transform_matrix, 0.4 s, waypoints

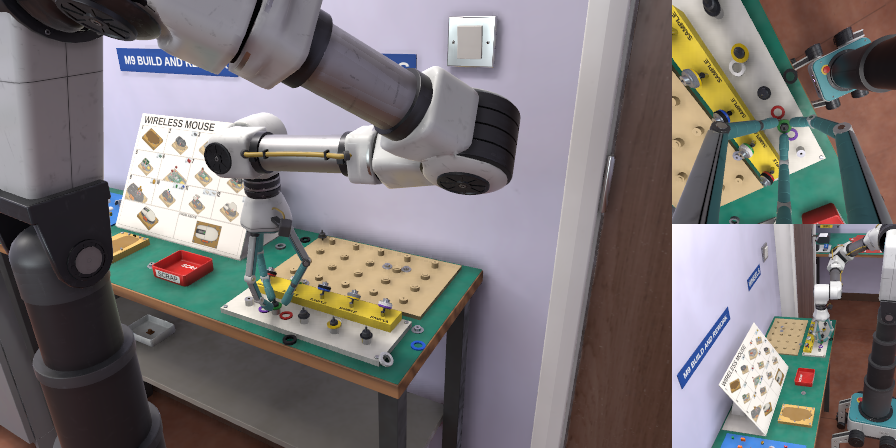R 330 -32 38, 0 -1 -100, -57 82 0, 20, tips 0 -17 199, 14 8 200, -14 8 199. Camera -268 -622 545, 73 55 -40, 58 -81 -5
matrix: -0.822 -0.569 0.001 0.330 -0.569 0.822 -0.005 -0.032 0.003 -0.005 -1.000 0.038; gripper: 0.020; thumb: 0.000 -0.017 0.199; index: 0.014 0.008 0.200; middle: -0.014 0.008 0.199

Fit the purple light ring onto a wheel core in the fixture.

matrix: -0.792 -0.611 0.002 0.329 -0.611 0.792 0.008 -0.030 -0.006 0.005 -1.000 0.054; gripper: 0.024; thumb: 0.000 -0.018 0.200; index: 0.016 0.009 0.200; middle: -0.015 0.008 0.200
